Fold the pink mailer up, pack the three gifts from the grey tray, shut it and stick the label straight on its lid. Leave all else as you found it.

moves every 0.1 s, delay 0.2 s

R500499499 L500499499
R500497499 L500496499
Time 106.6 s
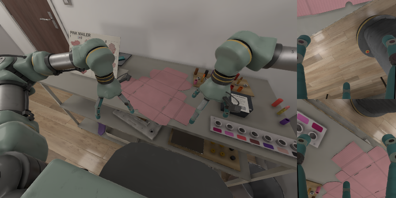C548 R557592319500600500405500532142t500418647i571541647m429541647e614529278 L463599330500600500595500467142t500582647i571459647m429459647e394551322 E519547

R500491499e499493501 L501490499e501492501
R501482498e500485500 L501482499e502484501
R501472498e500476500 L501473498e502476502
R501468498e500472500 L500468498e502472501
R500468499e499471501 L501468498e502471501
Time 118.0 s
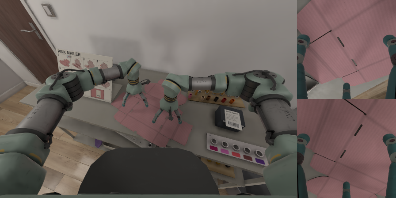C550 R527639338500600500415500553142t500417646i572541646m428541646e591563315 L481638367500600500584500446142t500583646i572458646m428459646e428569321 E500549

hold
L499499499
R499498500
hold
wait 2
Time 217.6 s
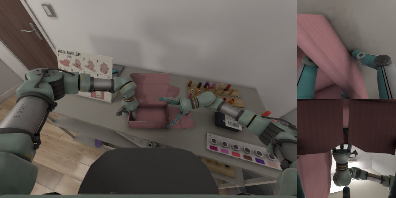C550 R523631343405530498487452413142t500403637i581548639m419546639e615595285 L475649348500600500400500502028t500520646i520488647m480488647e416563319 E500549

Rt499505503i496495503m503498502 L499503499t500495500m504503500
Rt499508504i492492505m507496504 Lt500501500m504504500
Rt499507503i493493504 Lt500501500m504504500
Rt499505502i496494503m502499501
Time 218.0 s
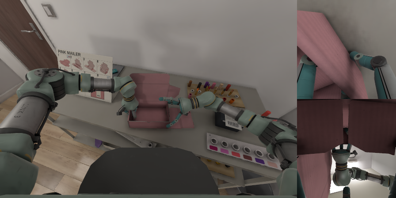C550 R523631343405530498486452413142t500403637i581548639m420546640e615595286 L475650348500600501400500502025t500515647i523488646m483489647e416564319 E500549

Rt499503502i497494502 Lm505504499
Rt499502502i499495502m496502499
Rt499502501i500496501m496502498 Lm505504499
Rt499503502i499496502
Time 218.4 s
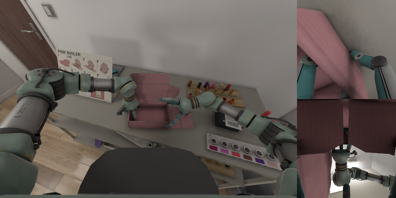C550 R522631343405530498487452413142t500404637i580548639m425543642e614595286 L475650349500600501400500502024t500517647i522488646m485490647e416564319 E500549

Rt499502501i500497501m498502498
Rt499501501m498501498 L498501496m505504499
Rm498501499 L498499496t500496498i496501499m504504498
Rt499503502i498496502m500500501 L498498497t500489495i488506495m512509493
Rt499504502i496495503m502499502 L498498498t500483492i481511491m518513488
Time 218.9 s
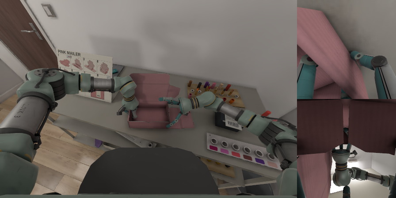C550 R522631343405530498487452413142t500403637i581548639m421546640e615595286 L475649349500600501400500503024t500517647i522488647m486490647e416564319 E500549

Rt499503501m502499501 Lt500483491i482511490m520514486
Rt499501501i497495503m501500500 Lt500484491i488508493
Ri498496502m499501499 Lt500484492i491508495
Ri498497501 Lt500484492m515513489
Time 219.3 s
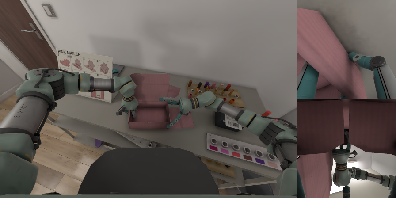C550 R523631343405531498487452413142t500405638i582548638m422545641e615595285 L475649348500600500400500502009t500513645i511492642m492493645e416563319 E500549

R496499501500503500500t500501500i499499501m499500500 L500500499i492508495m515514489
R494498502500505500500t500500499i500500499 L500501499
R494498503500505500500t500499498i502501499m499500499 L500502499
R498499503t500496497i502501499m498501498
R510499501t500495496i502501498m496502496
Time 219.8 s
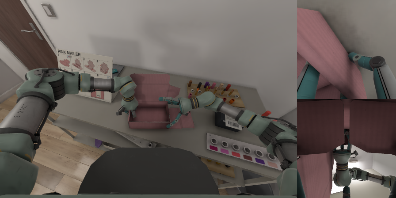C550 R522631343405531500485452414142t500404637i584550637m421546640e615595285 L475650348500600500400500502008t500513646i510492643m493493645e416563319 E500549

R522499500t500493494i506503495m489506492 Li493508494m514515488
R532498499i507503495m490506493
R534496497500501500500t500504504i497497503m502499503
R526484488500505500500t500510509i490493508m511494508
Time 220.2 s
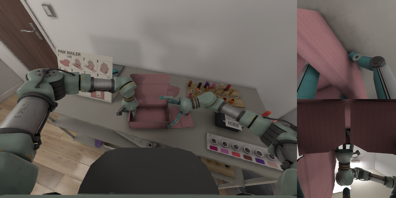C550 R525631344405531502482452414142t500399633i587551634m416548637e616595284 L475650348500600500400500502008t500513646i510492643m493493645e417564319 E500549

R514472477499509500500t500511509i490493508m510495507 Li493509495m513516489
R495462466498513499500t500512508i491495507m509495506
R478461459497513498500t500512507i489494507m510494506
R461469459496508496500t500510506i489494507m509495506e514473497
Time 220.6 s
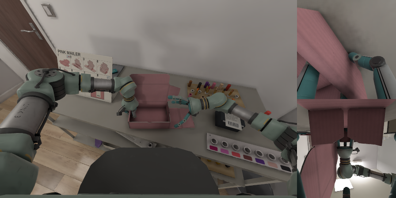C550 R534627341405531507478452415142t500405639i582547639m420546640e623591277 L475650348500600500400500502008t500513646i511493642m493493645e416564319 E500549

R449481461496502494500t500508504i490494505m508495504e499475520
R443491466496497492500t500506502i491495503m507496502
R441496468496495491500t500506501i494497501
R443497470496494491500t500501499i496498501m504498501 Lt499484491i494509495m512517489
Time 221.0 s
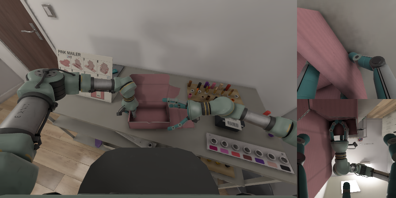C550 R524617329408536516467450420142t500418646i571541646m429541646e630582274 L475650348500600500400500502008t500513646i511493643m493493645e416564319 E500549

R444498471496494491500t500508503i481489504m519489504
R442500475498496493500t500502500i500500499m500500499
R438502480500498497500t500511502i487492502m513492502
R434503488502500501500t500522502i476486500m524486500
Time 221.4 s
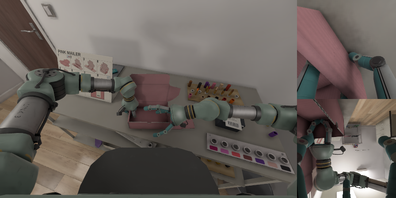C550 R505617318411545508467450420131t500423647i562536648m438536648e622574290 L475650348500600500400500502008t500513646i511493643m493493645e416564319 E500549

R432504494503501504500t500497498i507504498m493504498
R439504498503501505500e447543515 Lt499483491i495509496m511517489
R450504499503501505500e456532510
R468502499
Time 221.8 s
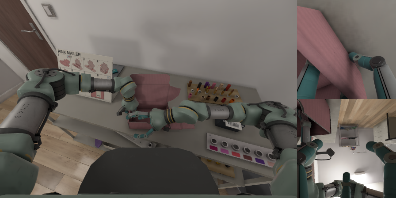C550 R483618313412546506468451419094t500439650i545526650m455526650e604587300 L475650348500600500400500502008t500513646i511493643m493494645e417564319 E500549

R483500499
Rt500499500
hold
Lt499483490i496508496m511518489
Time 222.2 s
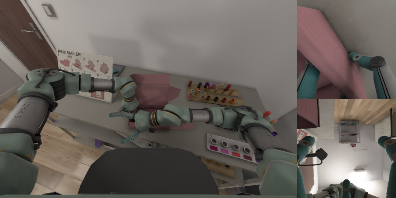C550 R470619313410542508470452418134t500425646i565537647m435537647e593596303 L475650348500600500400500502008t500513646i511493643m493493645e417564319 E500549

hold
hold
R500499498
R501499497
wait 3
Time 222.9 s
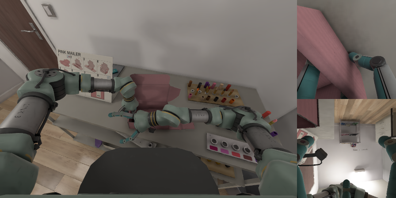C550 R469619313410542508470452418135t500424646i565537647m435538647e592596303 L475650348500600500400500502008t500513646i511493643m493494645e417564319 E500549

hold
R500502500 Lt499482490i497509497m510518489
R501506501
R501510501
R501511500
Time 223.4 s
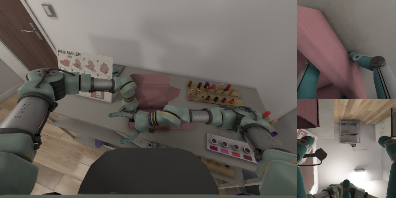C550 R470619313410542508470452418135t500424646i565537647m435538647e592596303 L475650348500600500400500503008t500513646i511493643m493494645e417564319 E500549

R500512499
R500513499
R500516498
R500518497
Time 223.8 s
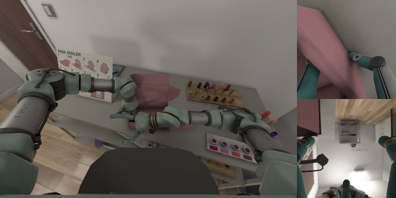C550 R470623314410542509470452417133t500426647i565537647m435538647e593598302 L475650348500600500400500502008t500513646i511493643m493494645e417564319 E500549

R499517497t500495499
Rt500492499
Rt500490498
R500513496t500487497
